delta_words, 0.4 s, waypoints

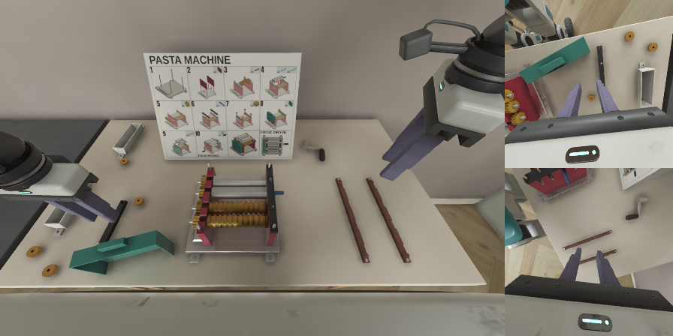R 270 276 216, 0 100 0, 47 0 88, 37. L -340 390 159, 0 100 0, -100 0 3, 37. Base. Head 0 53. Camera 493, 0 80 60, 100 0 0

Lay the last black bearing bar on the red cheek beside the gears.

R right 0 tipaway 0 L left 44 down 55 near 5 cw 1 B500500500 E500500
